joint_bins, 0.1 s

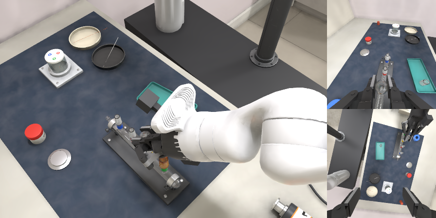R joints 28 -3 2 83 -4 94 79, 338 -163 1192, 6 11 -99, 96 27 9, 85. L joints -43 49 -76 120 30 16 33, 467 84 945, 20 -70 -68, -96 -28 0, 22. Camera 615 344 1451, -35 -46 -82, -77 64 -4

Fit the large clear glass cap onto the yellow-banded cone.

128 128 128 128 128 128 128 255 129 129 130 128 129 127 128 0
